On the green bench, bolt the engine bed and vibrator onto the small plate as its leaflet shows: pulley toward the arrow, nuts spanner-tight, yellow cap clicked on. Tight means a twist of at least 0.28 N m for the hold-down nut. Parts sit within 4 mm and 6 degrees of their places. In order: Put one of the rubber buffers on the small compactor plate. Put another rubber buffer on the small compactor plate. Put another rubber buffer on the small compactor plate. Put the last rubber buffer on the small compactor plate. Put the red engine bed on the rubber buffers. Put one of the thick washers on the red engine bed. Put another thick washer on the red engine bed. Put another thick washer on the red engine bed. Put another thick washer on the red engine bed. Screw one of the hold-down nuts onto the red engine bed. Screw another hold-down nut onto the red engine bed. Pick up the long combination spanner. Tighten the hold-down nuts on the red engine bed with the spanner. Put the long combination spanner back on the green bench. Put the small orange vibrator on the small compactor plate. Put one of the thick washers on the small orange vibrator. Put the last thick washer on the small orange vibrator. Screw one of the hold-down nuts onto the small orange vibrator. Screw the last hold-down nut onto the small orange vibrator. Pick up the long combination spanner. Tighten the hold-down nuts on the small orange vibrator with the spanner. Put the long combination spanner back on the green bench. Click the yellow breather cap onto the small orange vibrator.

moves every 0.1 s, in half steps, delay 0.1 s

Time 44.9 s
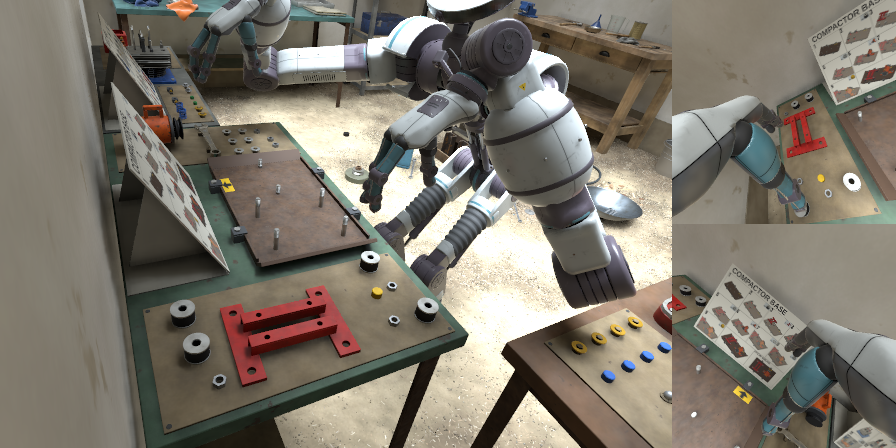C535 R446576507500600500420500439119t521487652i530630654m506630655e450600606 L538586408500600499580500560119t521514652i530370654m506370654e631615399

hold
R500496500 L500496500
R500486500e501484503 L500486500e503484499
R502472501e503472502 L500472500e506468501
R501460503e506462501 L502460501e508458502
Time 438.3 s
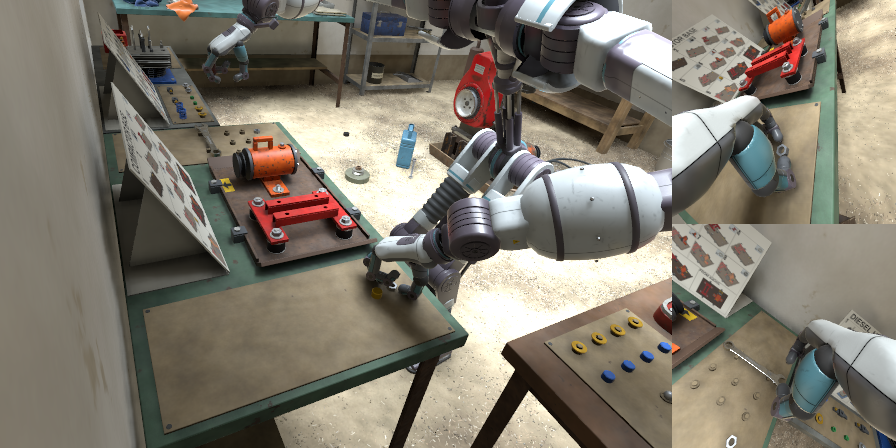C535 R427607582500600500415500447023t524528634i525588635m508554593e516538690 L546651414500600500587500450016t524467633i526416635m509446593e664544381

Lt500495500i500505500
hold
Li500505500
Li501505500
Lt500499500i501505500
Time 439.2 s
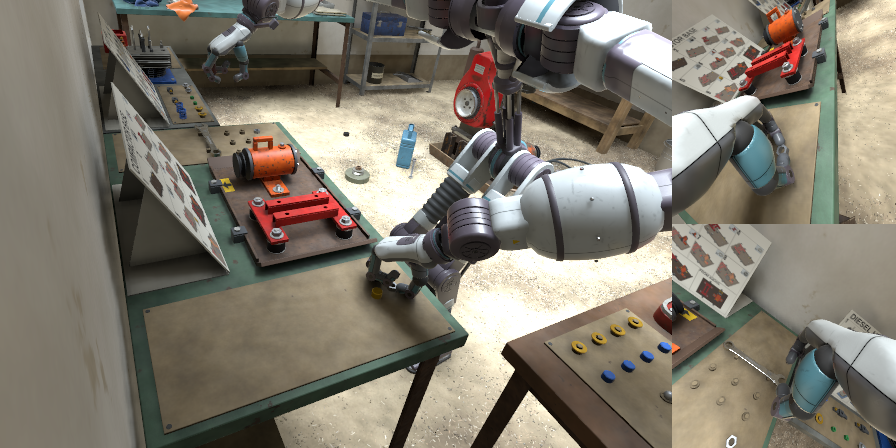C535 R427607582500600500415500447023t524528634i525588635m508554593e516538690 L546651414500600500587500450006t524462633i527426636m509446593e664544381

Lm500501496
Lt501495499i501504499
Lm500500496
Lm500500496
Lm500500496
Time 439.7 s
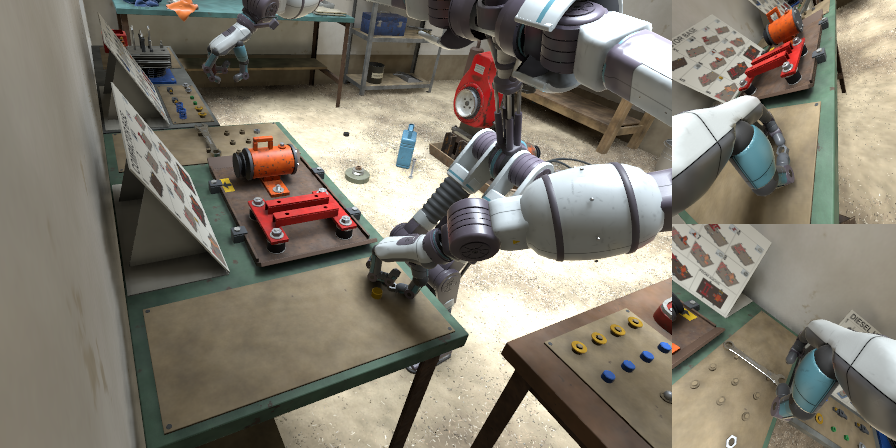C535 R427607582500600500415500447023t524528634i525588635m508554593e516538690 L546651414500600500587500450005t524462633i527427635m509446587e664544381

L500500500m500500496
L500496500
L500490500m500499497
L500484500
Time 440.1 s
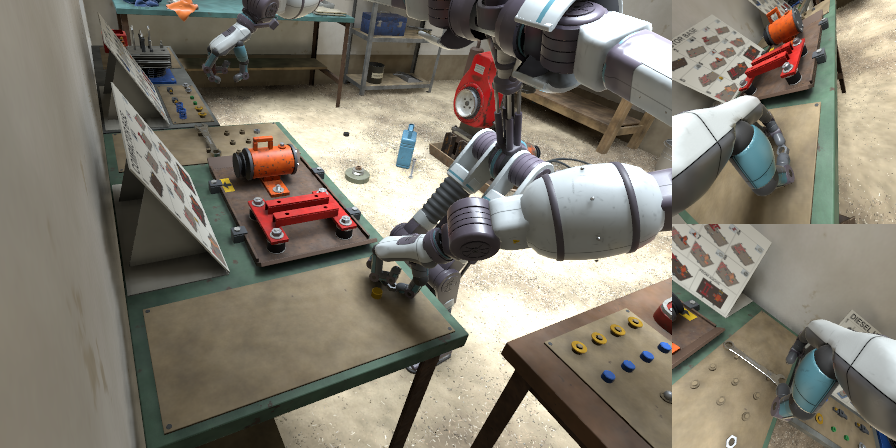C535 R427607582500600500415500447023t524528634i525588635m508554593e516538690 L546650414500600500587500450005t524461633i527427636m509446583e664544381

L500480500
L500470500
L500458500
L495438504
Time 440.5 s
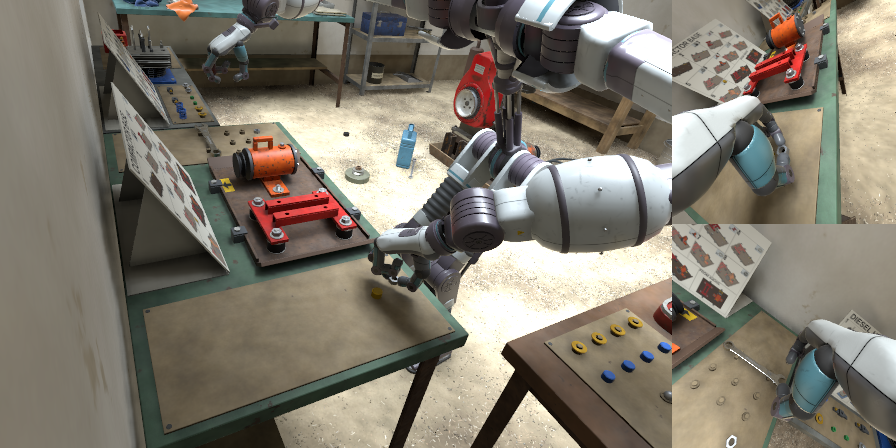C535 R427607582500600500415500447023t524528634i525588635m508554593e516538690 L546645414500600500587500450005t524461633i527427636m509445582e666542382

L489424512
L471428532500494500500
L450444552500486500500
L436468569500484500500
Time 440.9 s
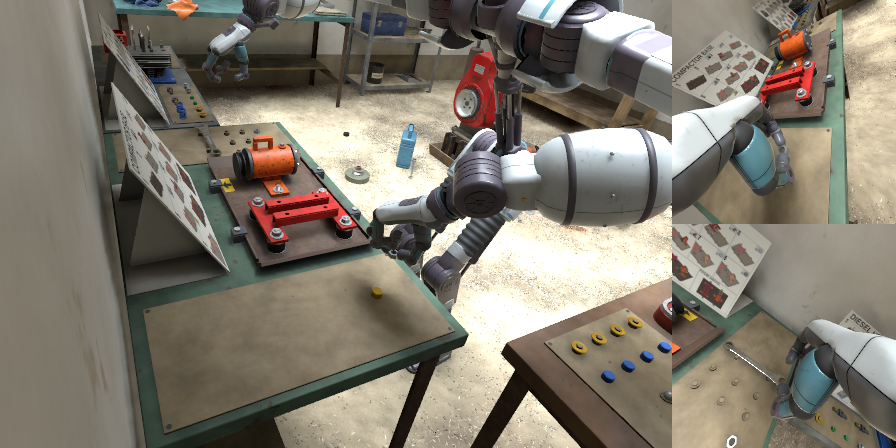C535 R427607582499600500415500447023t524528634i525588635m508554593e516538690 L542630419499600500588500453005t524461633i527427636m509445581e668540382

L430488575500484500500
L429498577500484500500e410524481
L429498577500484500500e403524484
L431498578499482502500e400530490
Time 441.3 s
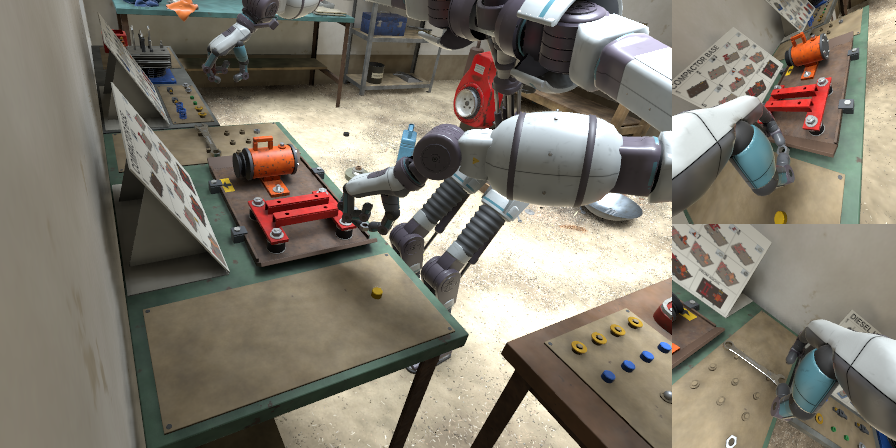C535 R427607582500600501415500447023t524528634i525588635m508554593e516538690 L527627435500600500593500464005t524461633i527427636m509445581e652545378

L431498578499482502500e397534495
L431502578500484500500
L428500579499484502500
L431502578499482502500
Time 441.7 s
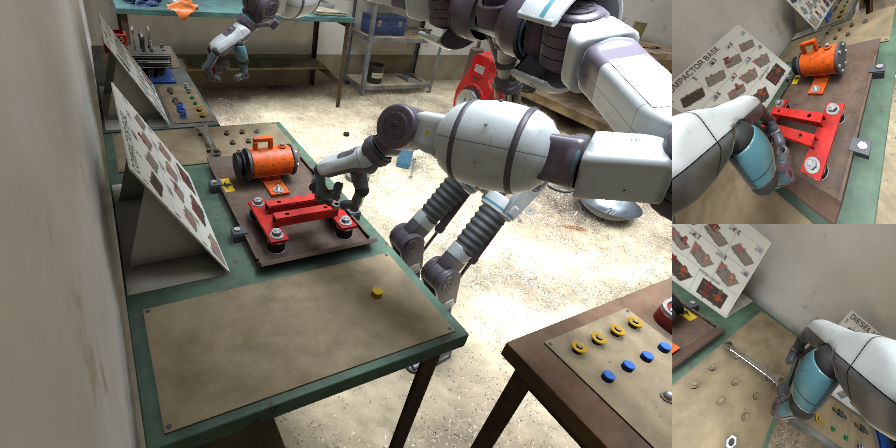C535 R427607582499600501415500447023t524528634i525588635m508554593e516538690 L512627452501600500597499476005t524461633i527427636m509445581e630552377

L429500577499482502500e385538520
L431500578499484502500e383534528
L431500578499484502500e384534535
L431502578500484500500e384536543
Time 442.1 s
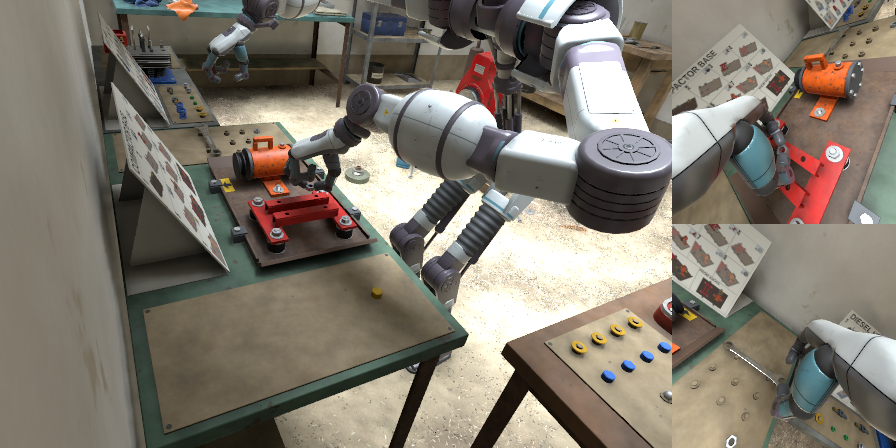C535 R427607582500600501415500447023t524528634i525588635m508554593e516538690 L496627469500600500599500489005t524461633i527427636m509445581e605560382

L431504578500484500500e387536549
L436518572497484501500e399538553
L444532563497484501500e417540554
L462546543499490502500e449540542
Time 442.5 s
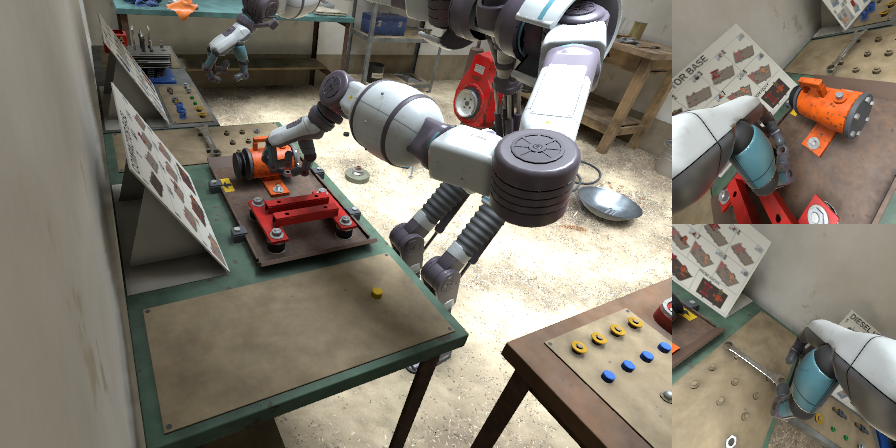C535 R427607582500600501415500447023t524528634i525588635m508554593e516538690 L482629485500600500600500502005t524461633i527427636m509445581e581568392

L481554521499494502500e479536525
L497550505
L501534498
L501518498
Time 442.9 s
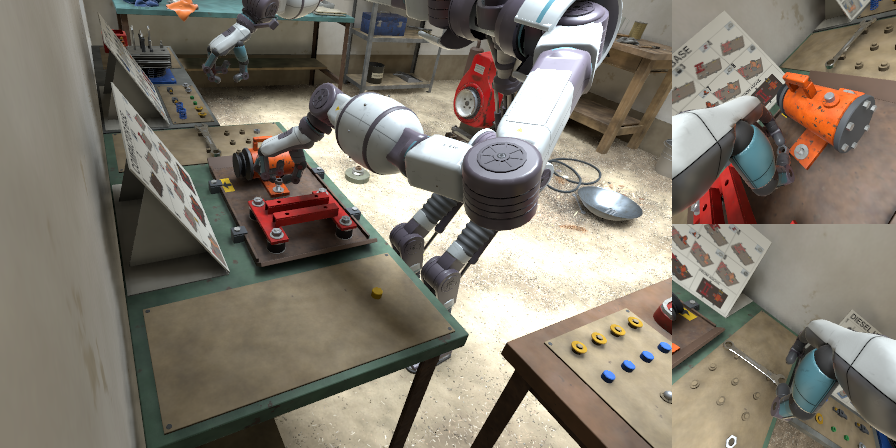C535 R427607582500600501415500447023t524528634i525588635m508554593e516538690 L478639489500600499600500506005t524461633i527427636m509445581e574575399

hold
hold
hold
hold
L501500503
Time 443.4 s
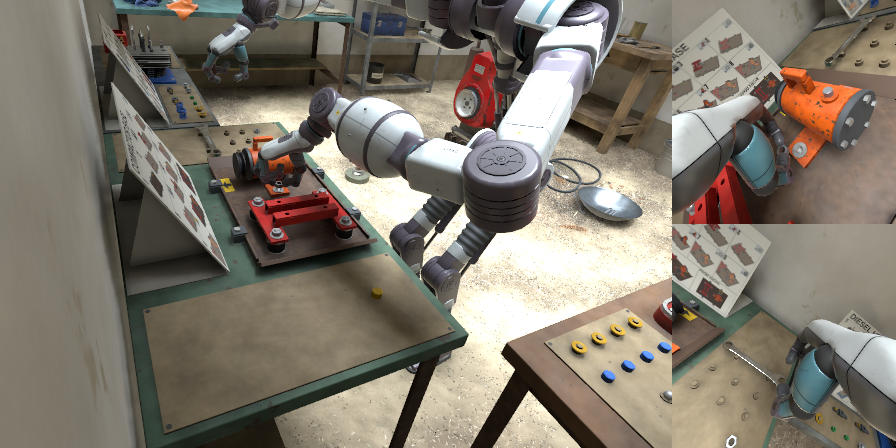C535 R427607582500600500415500447023t524528634i525588635m508554593e516538690 L478641489500600499600500506005t524461633i527427636m509445581e574576399

L500500509
L498500512
L498500512502500501500
L499502511
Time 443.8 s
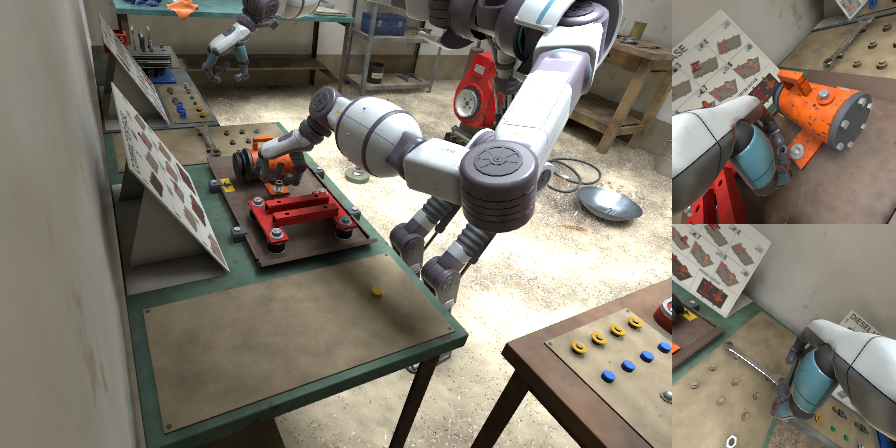C535 R427607582500600500415500447023t524528634i525588635m508554593e516538690 L478641491500600499600500506005t524461633i527427636m509445581e573577400

L499502511
L498502512
L499502511
L500504509
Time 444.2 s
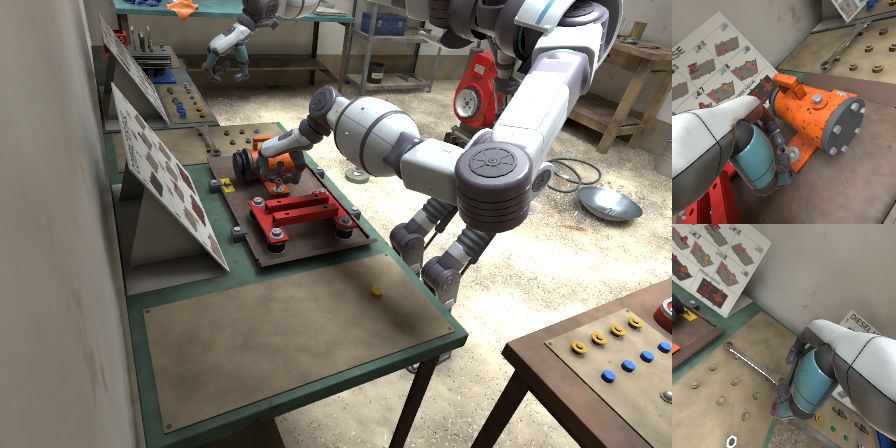C535 R427607582500600501415500447023t524528634i525588635m508554593e516538690 L477641493499600500600501506005t524461633i527427636m509445581e572578402

L499504506
L501504503
L500506500
L500506500
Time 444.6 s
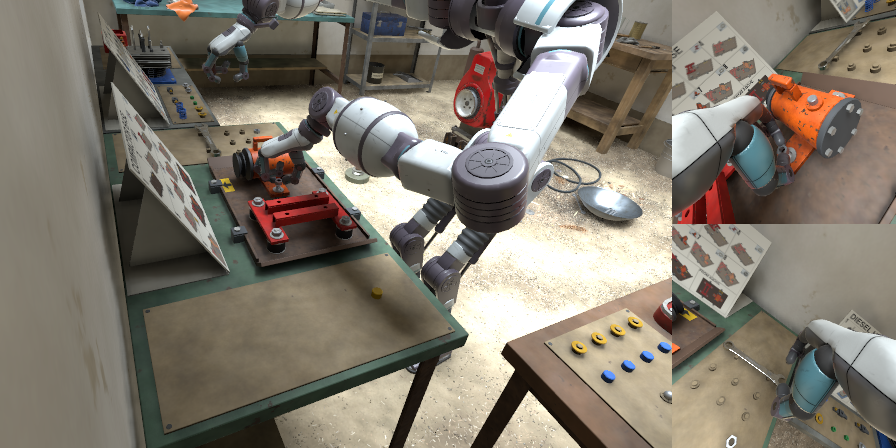C535 R427607582500600500415500447023t524528634i525588635m508554593e516538690 L477642494500600500600500506005t524461633i527427636m509445581e571579402

L500508500
L500508500e497498501
L500510500
L500512500
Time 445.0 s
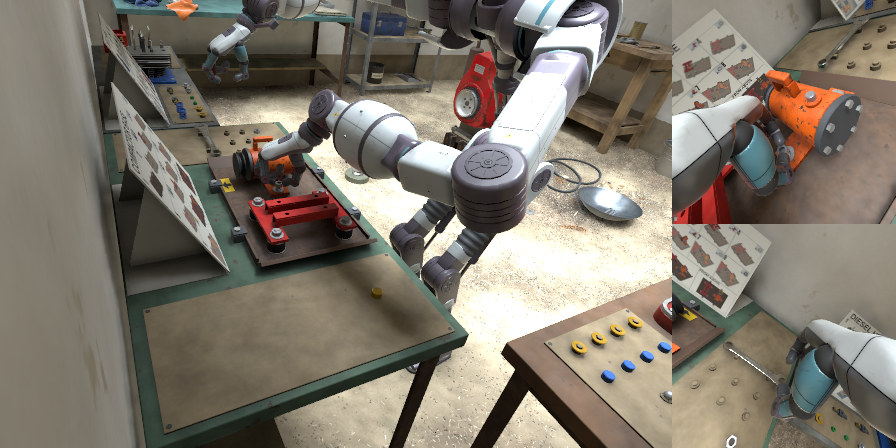C535 R427607582500600500415500447023t524528634i525588635m508554593e516538690 L477643494500600500600500506005t524461633i527427636m509445581e571579403

L500510500
L500500500
hold
hold
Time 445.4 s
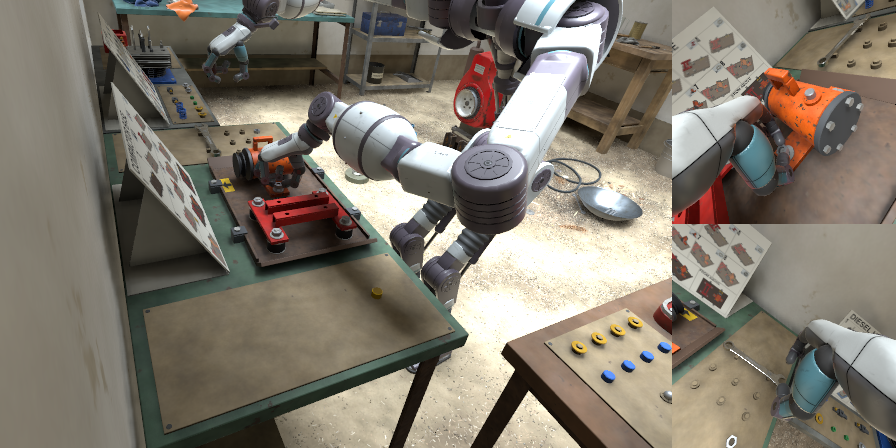C535 R427607582500600500415500447023t524528634i525588635m508554593e516538690 L477644494499600500600501506005t524461633i527427636m509445581e571580403

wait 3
Lt501497499i500504498m500499499
Lt500499500i500502499
Lt500501500i501500500m500501500
Li500499500m500501501
Lt500501500i500499500
Lt500501500i499499500
Lt500502500i500498500
Lt500505501i500495500
Lt500504500i500496500
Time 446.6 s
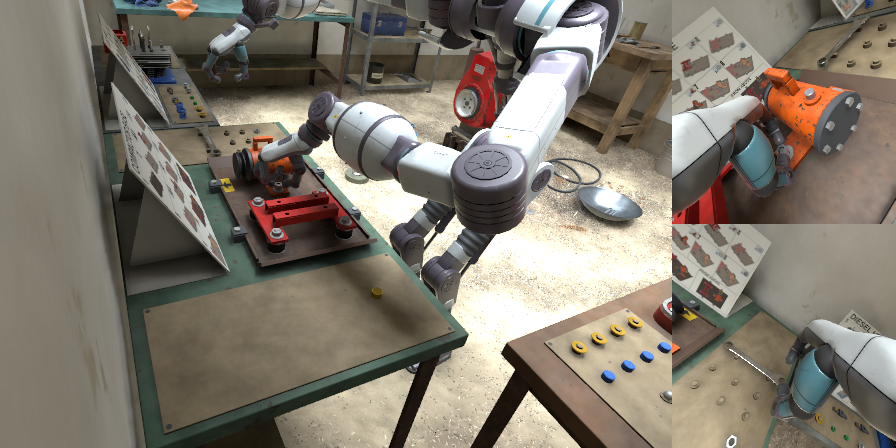C535 R427607582500600500415500447023t524528634i525588635m508554593e516538690 L477645494500600500600500506007t524463633i527425636m509446582e571580403

Lt500501500i499496500m500500504
Lt500498500
L500500500501492498500i499497500
L500502500499482497500
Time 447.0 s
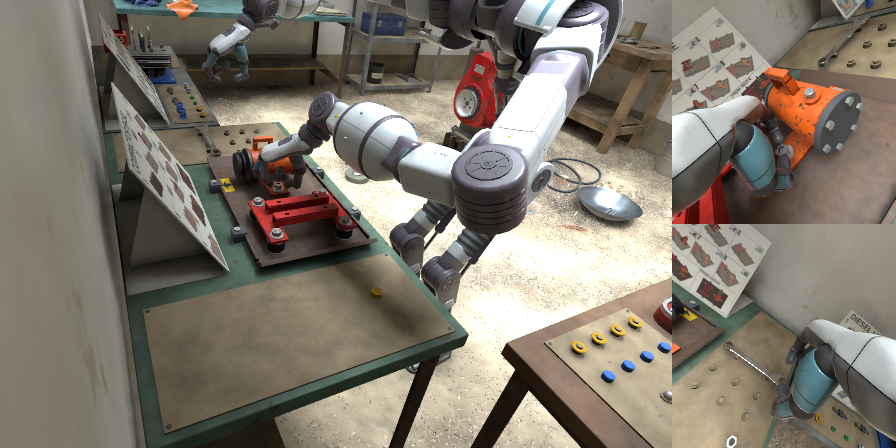C535 R427607582500600500415500447023t524528634i525588635m508554593e516538690 L477645494499600500600501506012t524466633i526420636m509446585e572580403

L502502501498474499500i500500499m500500503
L502502501500470500500m500500505
L502504501500468500500t500499500m500500505
L502504501498468499500i500501500m500500504e479518525
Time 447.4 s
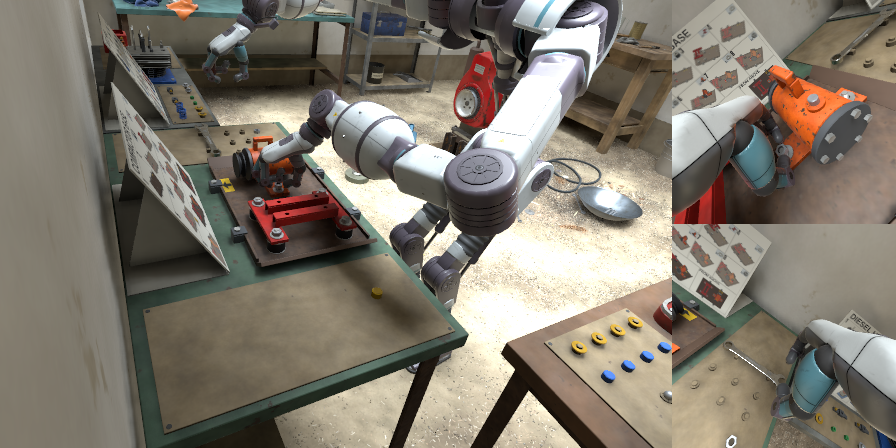C535 R427607582500600500415500447023t524528634i525588635m508554593e516538690 L478645494500600501597500523012t524465634i526419635m509446588e570584406

L502504501498470499500
L502502501498472499500m500500502
L508502491498480499500
L516500472
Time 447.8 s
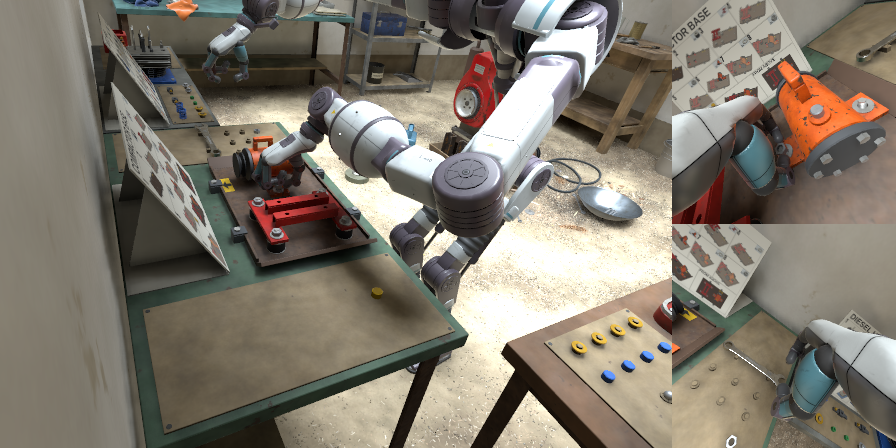C535 R427607582500600500415500447023t524528634i525588635m508554593e516538690 L478646494501600501589499545011t524464634i526420635m509446592e567588411

L520502486e514494487
L516502525e487502511
L493500549
L464500544
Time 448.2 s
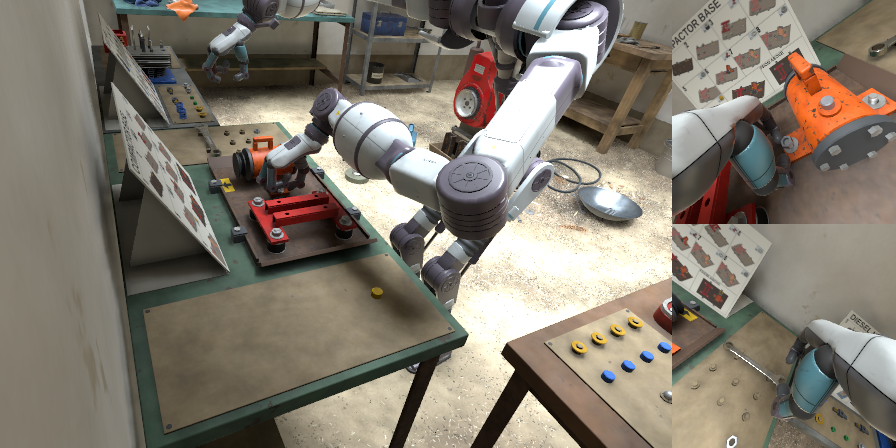C535 R427607582499600501415500447023t524528634i525588635m508554593e516538690 L481646493500600500588500548011t524464634i526419636m509446593e568588410

L460500514i501506498
L474498469
L505498450i500501500e528484467
L538500457i500499500e539488463
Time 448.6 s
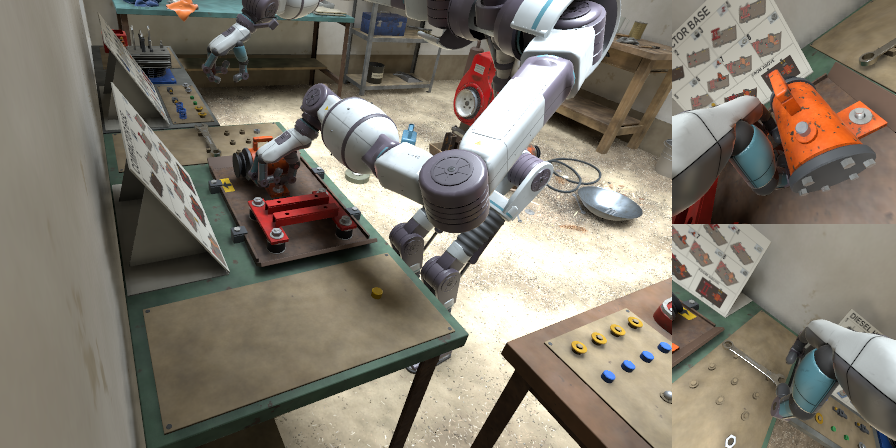C535 R427607583500600500415500447023t524528634i525588635m508554593e516538690 L475646496501600500588499548011t524464634i526420635m509446593e564589414

L541502484t496496498e528498479
L524500530
L495500550t500499499
L464500544
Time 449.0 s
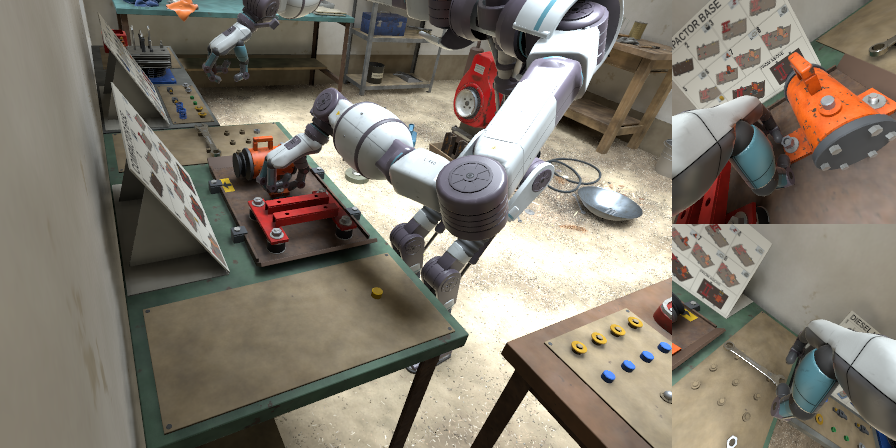C535 R427607581499600501415500447023t524528634i525588635m508554593e516538689 L481646493500600500588500548011t524464633i526418635m509446593e568589410

L460502514i501506499
L474500469i500503500e501484489
L506500448i500501500e528482467
L538498457e541490464
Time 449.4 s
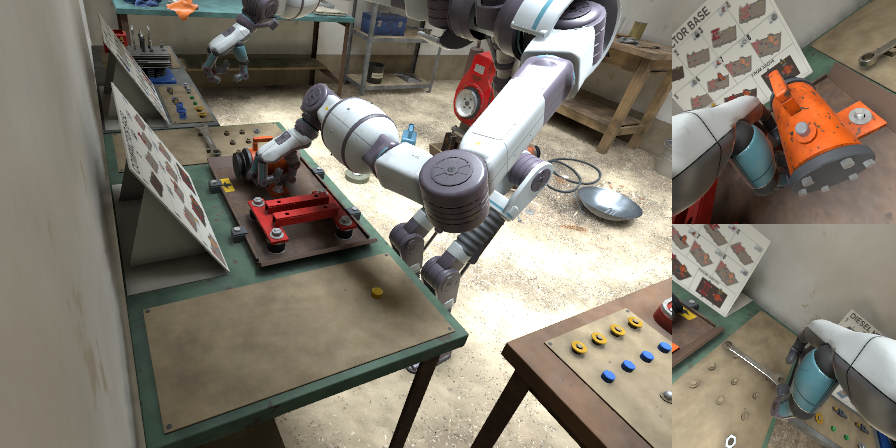C535 R427607583500600500415500447023t524528634i525588635m508554593e516538690 L475646496501600500588499548010t524464633i526420635m509446593e563589414

L541502484e531502478
L525500528t498498500e497510510
L495502550e469512531
L464500544
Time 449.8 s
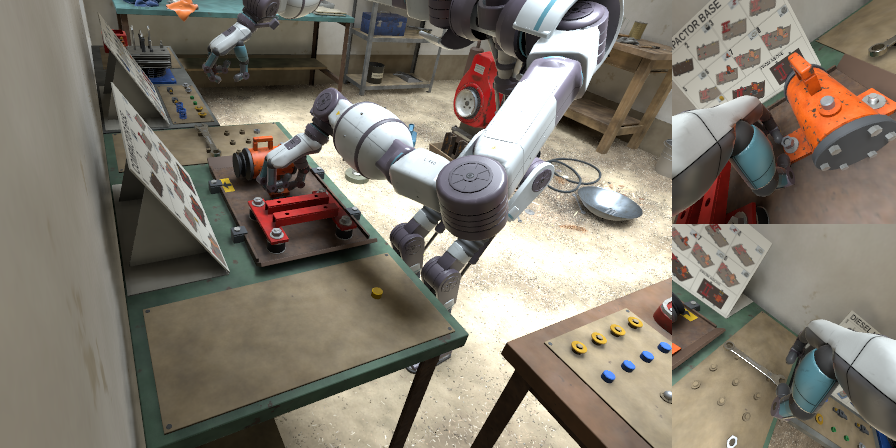C535 R427607581499600501415500447023t524528634i525588635m508554593e516538689 L482646493500600500588500548011t524464633i526419636m509446593e568589410

L460502514t501500500
L474498469
L505498450
L538500457t499500500e539490463
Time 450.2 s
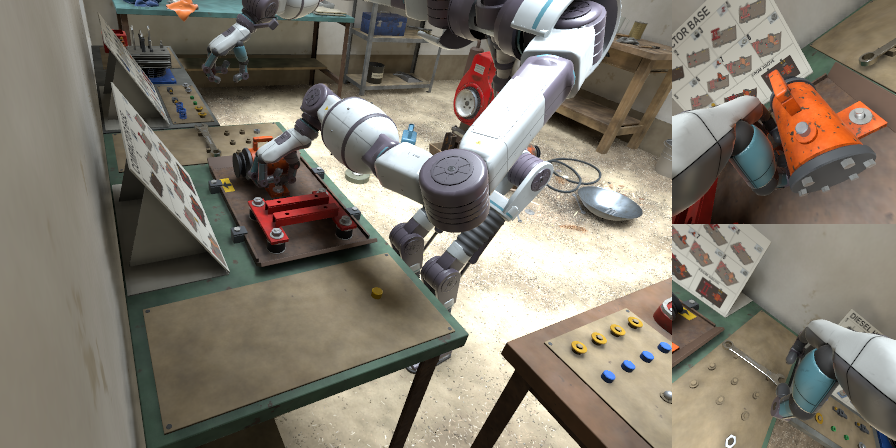C535 R427607583500600500415500447023t524528634i525588635m508554593e516538690 L475646496501600500588499548011t525464634i526420635m509446593e563589414

L541502484t495496499e527496476
L525500528e497508510
L495500550t500499499e471512532
L466502545e458506538
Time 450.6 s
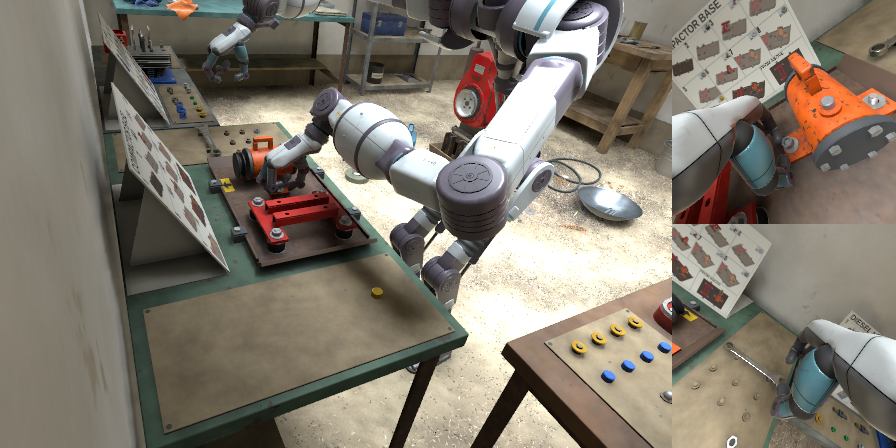C535 R427607581499600501415500447023t524528634i525588635m508554593e516538689 L481646493500600500588500548011t523464634i526419636m509446593e568589410

L462502515
L474498469
L506498448
L536500456
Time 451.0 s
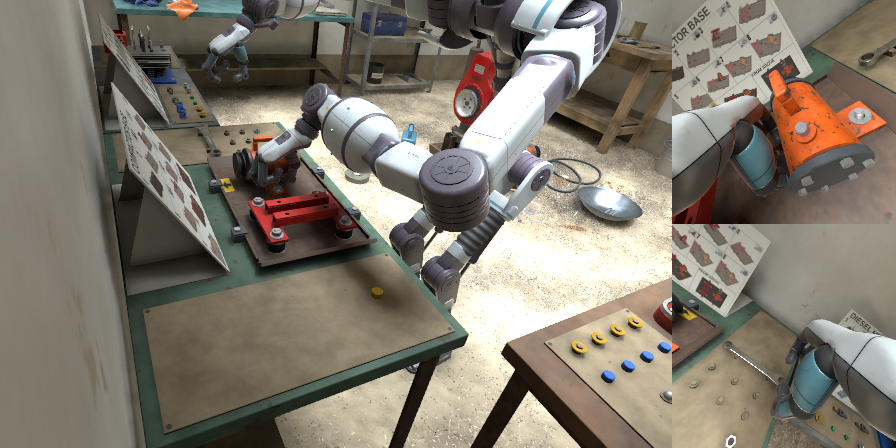C535 R427607583500600500415500447023t524528634i525588635m508554593e516538690 L475646496501600500588499548010t524464633i526420635m509446593e563589414

L533502477t496497499e527496476
L505502512t498498500e494500503
L489502528e476504519
L488500521
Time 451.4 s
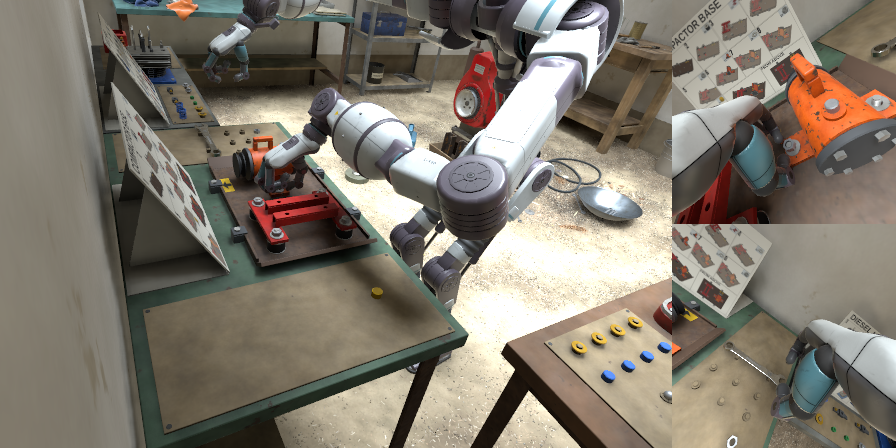C535 R427607581499600501415500447023t524528634i525588635m508554593e516538689 L480646492500600500588500548010t524464633i526420635m509446593e568588410

hold
L500498500
hold
hold
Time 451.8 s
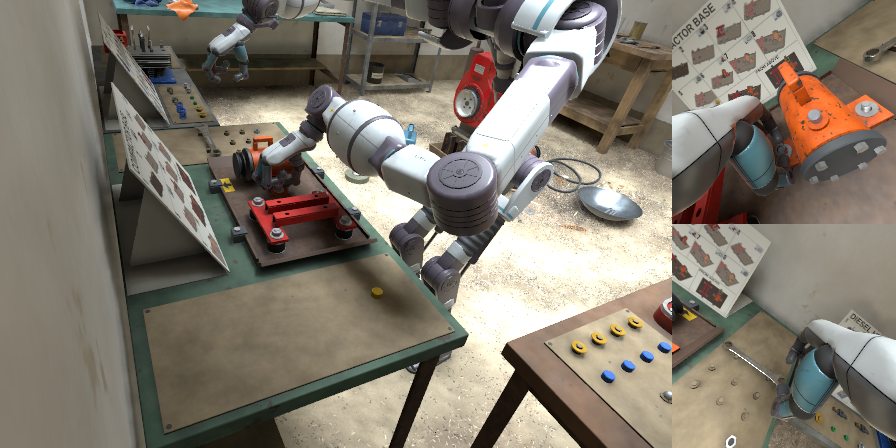C535 R427607582500600500415500447023t524528634i525588635m508554593e516538690 L478646495501600500588499548010t524463633i526420635m509446593e565589412

L501500498
L510500483
L518500471499500502500
L519500499
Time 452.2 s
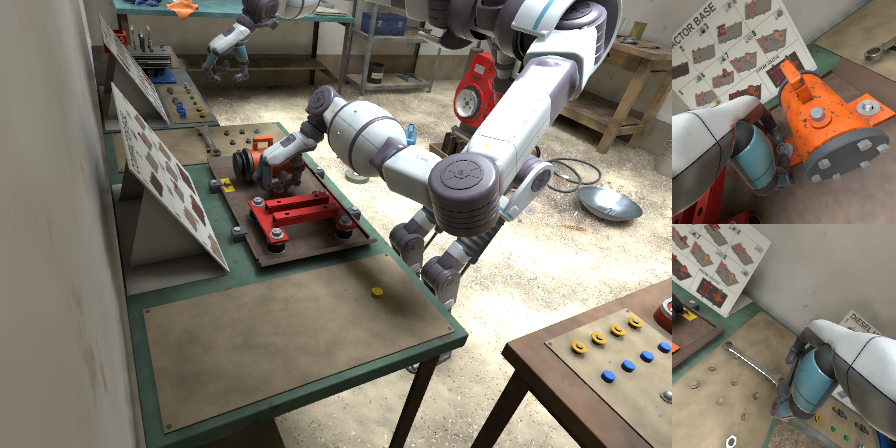C535 R427607582500600500415500447023t524528634i525588635m508554593e516538690 L479646493501600500588499548010t524463633i526420635m509446593e567589411

L509500537e481508521
L481500549e460506535
L458502538e458502534
L464502498e483494509
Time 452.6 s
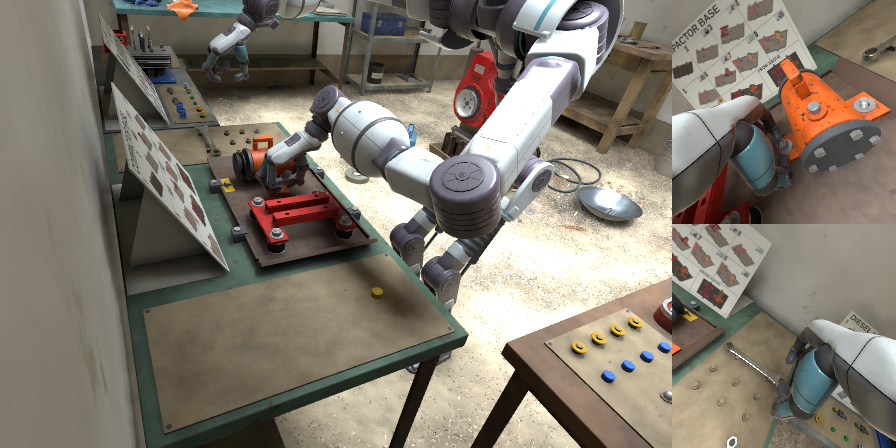C535 R427607581499600501415500447023t524528634i525588635m508554593e516538689 L479645496500600500588500548012t524463633i525416636m509446593e565589413

L482498458
L518498448
L543500465
L537502500t496496498
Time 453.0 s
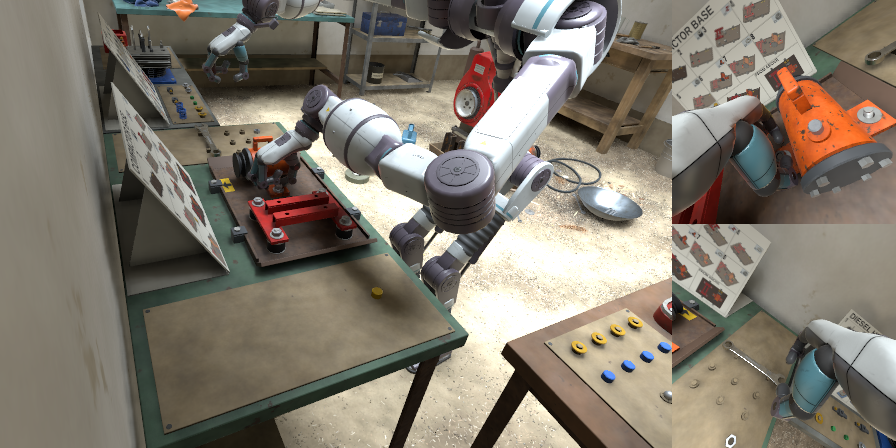C535 R427607582500600500415500447023t524528634i525588635m508554593e516538690 L476645493500600499588500548014t527467635i526420635m509446593e566588412

L516502541t499498499e483508518
L481502549
L459502536t501500500
L465502496i501504499
